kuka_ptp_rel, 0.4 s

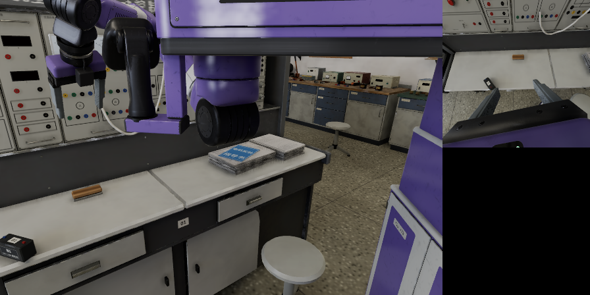R joints 50 118 -60 129 105 -114 -65, 688 7 438, 37 -37 -85, -58 -81 10, 85. Torso joints 397. Camera 222 627 582, 15 -93 -35, -99 -16 0

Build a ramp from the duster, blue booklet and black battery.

PTP_REL {A1 4.68, A2 -3.17, A3 -7.56, A4 -5.76, A5 -0.78, A6 4.03, A7 3.01}
GRIP(85.0)
